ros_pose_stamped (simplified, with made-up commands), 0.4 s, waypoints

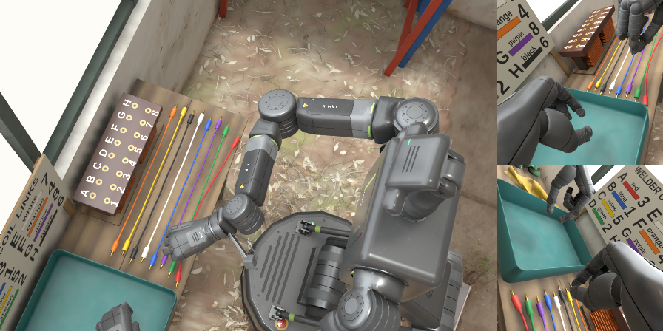R 454 201 160, 32 10 -94, 66 69 30, 0, tips 15 40 124, 17 51 125, 7 44 72, -10 40 63, -21 39 57. L 494 373 156, -5 -25 -97, -71 69 -14, 8, tips 15 -30 124, 16 -62 125, 6 -44 74, -10 -40 66, -22 -39 60. Base. Camera 341 439 1509, 1 -35 -94, -94 -32 10
right_pose: {position: {x: 0.4535, y: 0.2014, z: 0.1598}, orientation: {x: 0.375, y: 0.911, z: 0.109, w: 0.129}}
right_gripper: {position: 0.0000}
right_thumb: {thumb_x: 0.0152, thumb_y: 0.0402, thumb_z: 0.1244}
right_index: {index_x: 0.0173, index_y: 0.0511, index_z: 0.1254}
right_middle: {middle_x: 0.0066, middle_y: 0.0438, middle_z: 0.0716}
right_ring: {ring_x: -0.0096, ring_y: 0.0399, ring_z: 0.0630}
right_little: {little_x: -0.0209, little_y: 0.0390, little_z: 0.0568}
left_pose: {position: {x: 0.4936, y: 0.3730, z: 0.1556}, orientation: {x: 0.378, y: -0.917, z: 0.104, w: 0.073}}
left_gripper: {position: 0.0078}
left_thumb: {thumb_x: 0.0148, thumb_y: -0.0303, thumb_z: 0.1242}
left_index: {index_x: 0.0155, index_y: -0.0625, index_z: 0.1253}
left_middle: {middle_x: 0.0063, middle_y: -0.0436, middle_z: 0.0741}
left_ring: {ring_x: -0.0099, ring_y: -0.0400, ring_z: 0.0659}
left_little: {little_x: -0.0215, little_y: -0.0390, little_z: 0.0597}
base: {forward: 0.0000, left: 0.0000, turn_left: 0.000}

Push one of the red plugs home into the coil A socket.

right_pose: {position: {x: 0.4531, y: 0.2004, z: 0.1490}, orientation: {x: 0.402, y: 0.903, z: 0.111, w: 0.105}}
right_gripper: {position: 0.0004}
right_thumb: {thumb_x: 0.0152, thumb_y: 0.0367, thumb_z: 0.1237}
right_index: {index_x: 0.0165, index_y: 0.0554, index_z: 0.1254}
right_middle: {middle_x: 0.0066, middle_y: 0.0439, middle_z: 0.0722}
right_ring: {ring_x: -0.0095, ring_y: 0.0404, ring_z: 0.0632}
right_little: {little_x: -0.0211, little_y: 0.0396, little_z: 0.0574}
left_pose: {position: {x: 0.4920, y: 0.3657, z: 0.1545}, orientation: {x: 0.398, y: -0.909, z: 0.114, w: 0.041}}
left_gripper: {position: 0.0241}
left_thumb: {thumb_x: 0.0148, thumb_y: -0.0174, thumb_z: 0.1242}
left_index: {index_x: 0.0144, index_y: -0.0760, index_z: 0.1253}
left_middle: {middle_x: 0.0063, middle_y: -0.0435, middle_z: 0.0741}
left_ring: {ring_x: -0.0099, ring_y: -0.0400, ring_z: 0.0660}
left_little: {little_x: -0.0210, little_y: -0.0389, little_z: 0.0594}
base: {forward: -0.0002, left: -0.0002, turn_left: 0.000}
